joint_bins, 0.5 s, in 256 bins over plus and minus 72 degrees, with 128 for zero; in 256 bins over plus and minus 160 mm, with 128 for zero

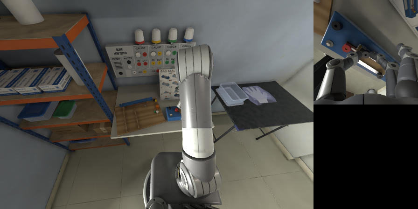R joints -16 36 -27 108 12 48 9, 578 -55 950, 0 0 -100, 69 -73 0, 20, tips 0 -23 175, 30 94 176, 0 20 178, -30 96 175. Torso joints 820. Base. Camera 15 159 1682, 61 1 -79, 2 -100 0

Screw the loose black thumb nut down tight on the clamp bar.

148 124 153 128 107 124 55 44 128 124 128 128 128 128 128 131 128 128 128 128 128 128 128 128
